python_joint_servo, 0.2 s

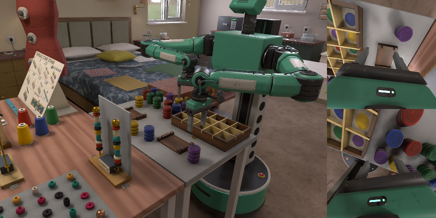R joints 85 38 -92 132 83 -89 55, 393 -110 99, 0 0 -100, 63 -78 0, 73. L joints 88 39 -90 93 88 -89 -32, 632 198 118, 0 0 -100, 100 6 0, 73. Torso joints 546. Base. Camera 1320 802 591, -58 -70 -41, -78 63 4
right.servo_j([1.481, 0.665, -1.601, 2.307, 1.456, -1.556, 0.966])
right.gripper.move(0.073)
left.servo_j([1.536, 0.677, -1.565, 1.618, 1.541, -1.556, -0.565])
left.gripper.move(0.073)
torso.move(0.546)
base.move(0.000, 0.000, 0.000)

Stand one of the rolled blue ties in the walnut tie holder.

right.servo_j([1.473, 0.664, -1.608, 2.305, 1.443, -1.551, 0.968])
left.servo_j([1.525, 0.545, -1.569, 1.489, 1.528, -1.540, -0.561])
torso.move(0.551)
